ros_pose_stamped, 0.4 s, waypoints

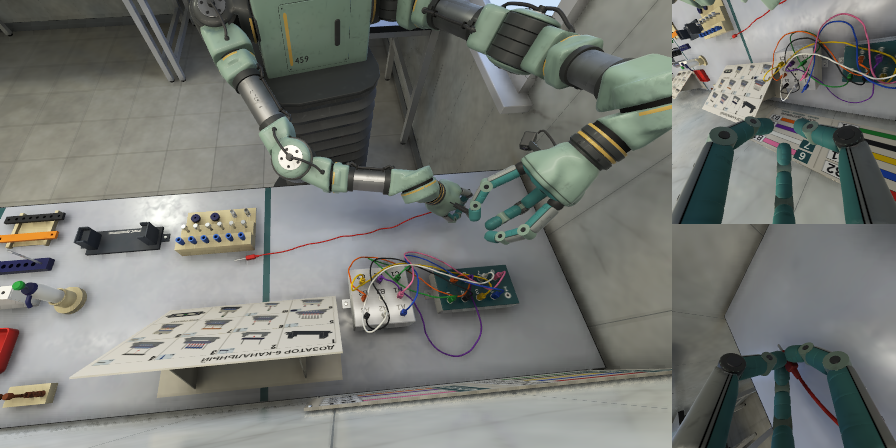R 507 287 58, 0 70 -71, -1 -71 -70, 3, tips 0 -5 141, 11 3 143, -11 3 143. L 677 140 349, 11 -60 -79, -14 78 -61, 27, tips 0 21 146, 19 -11 147, -19 -11 146. Base. Camera 819 -153 777, -44 12 -89, 28 96 0
right_pose: {position: {x: 0.5066, y: 0.2869, z: 0.0583}, orientation: {x: -0.925, y: 0.006, z: 0.001, w: 0.381}}
right_gripper: {position: 0.0026}
right_thumb: {thumb_x: 0.0000, thumb_y: -0.0052, thumb_z: 0.1409}
right_index: {index_x: 0.0112, index_y: 0.0033, index_z: 0.1432}
right_middle: {middle_x: -0.0106, middle_y: 0.0034, middle_z: 0.1428}
left_pose: {position: {x: 0.6770, y: 0.1402, z: 0.3489}, orientation: {x: -0.082, y: 0.943, z: -0.322, w: 0.028}}
left_gripper: {position: 0.0274}
left_thumb: {thumb_x: 0.0000, thumb_y: 0.0214, thumb_z: 0.1462}
left_index: {index_x: 0.0190, index_y: -0.0112, index_z: 0.1466}
left_middle: {middle_x: -0.0188, middle_y: -0.0107, middle_z: 0.1465}
base: {forward: 0.0000, left: 0.0000, turn_left: 0.000}

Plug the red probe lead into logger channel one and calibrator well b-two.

right_pose: {position: {x: 0.5204, y: 0.3310, z: 0.0231}, orientation: {x: -0.924, y: 0.039, z: -0.014, w: 0.381}}
right_gripper: {position: 0.0085}
right_thumb: {thumb_x: 0.0000, thumb_y: -0.0032, thumb_z: 0.1399}
right_index: {index_x: -0.0178, index_y: -0.0028, index_z: 0.1227}
right_middle: {middle_x: 0.0154, middle_y: -0.0026, middle_z: 0.1248}
left_pose: {position: {x: 0.6770, y: 0.1399, z: 0.3490}, orientation: {x: -0.082, y: 0.943, z: -0.322, w: 0.028}}
left_gripper: {position: 0.0275}
left_thumb: {thumb_x: 0.0000, thumb_y: 0.0219, thumb_z: 0.1462}
left_index: {index_x: 0.0194, index_y: -0.0115, index_z: 0.1467}
left_middle: {middle_x: -0.0195, middle_y: -0.0110, middle_z: 0.1463}
base: {forward: 0.0000, left: -0.0001, turn_left: 0.000}
